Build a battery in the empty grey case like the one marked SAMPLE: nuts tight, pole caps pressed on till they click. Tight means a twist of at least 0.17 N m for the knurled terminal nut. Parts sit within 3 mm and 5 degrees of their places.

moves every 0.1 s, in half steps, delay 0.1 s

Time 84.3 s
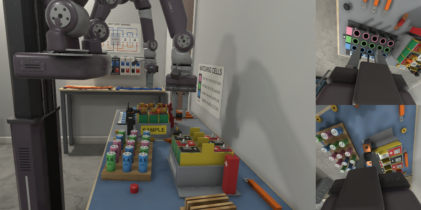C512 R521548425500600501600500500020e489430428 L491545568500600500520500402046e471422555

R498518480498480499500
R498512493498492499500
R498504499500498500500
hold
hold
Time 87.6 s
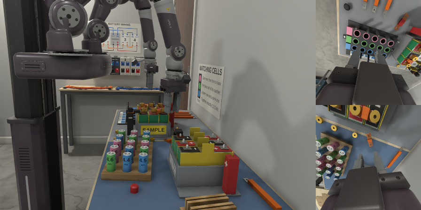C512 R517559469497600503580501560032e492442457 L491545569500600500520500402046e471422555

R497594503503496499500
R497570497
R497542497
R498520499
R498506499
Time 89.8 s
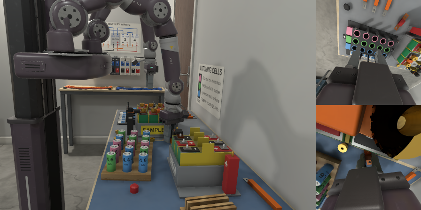C512 R517585471496600504578501562020e497462460 L491545568500600500520500402046e471422555

R498426499
R499398497
R500384494500502500500
R500382487
R501400465499510502500
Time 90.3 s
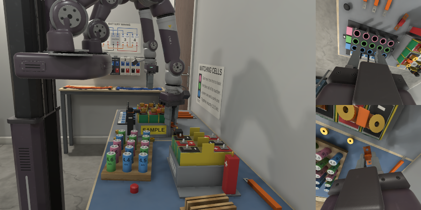C512 R517561470498600504579499561020e490439457 L491545569500600500520500402046e471422555

R505420439499518502500
R508450408499524502500
R508476387499526502500
R509492377499528502500
R510498375498528499500
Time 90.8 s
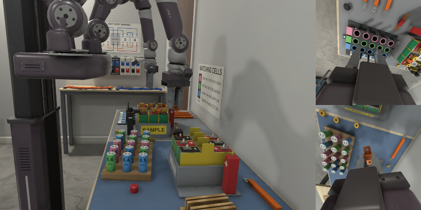C512 R519546449498600506589500546020e487428439 L491545568500600500520500402046e471422555

R508500373498526499500
R508500375498526499500
R508500375497528501500
R509500377497528501500
R508508389498524499500
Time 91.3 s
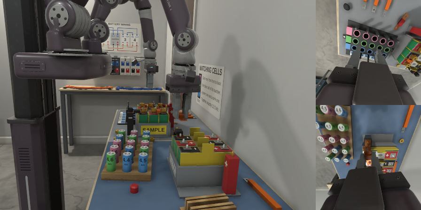C512 R521546415499600506598500522020e488430418 L491545568500600500520500402046e471422555

R506518408498520499500
R502524442498512499500
R500524475498506499500
R499514491
hold
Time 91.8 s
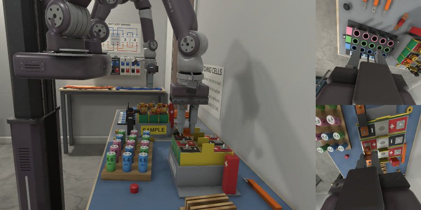C512 R523551399499600506600500509020e489436410 L491545568500600500520500402046e471422555

hold
hold
R499508502498500499500
R499518502
R500526500
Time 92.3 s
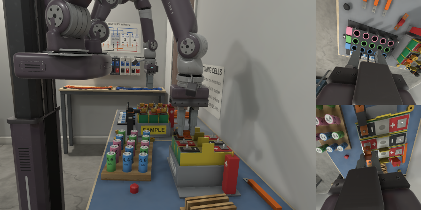C512 R523553399500600505600500510020e490437410 L491545568500600500520500402046e471422555

R500526500500498500500
R497522501
R498514499
R498506499
hold
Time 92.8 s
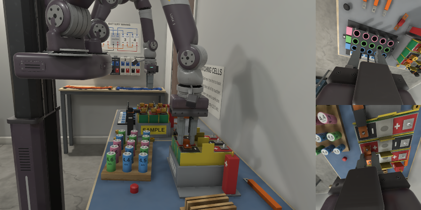C512 R523559399499600505599500510020e492441409 L491545568500600500520500402046e471422555

hold
hold
R498500499500500500512
hold
R497498501
hold
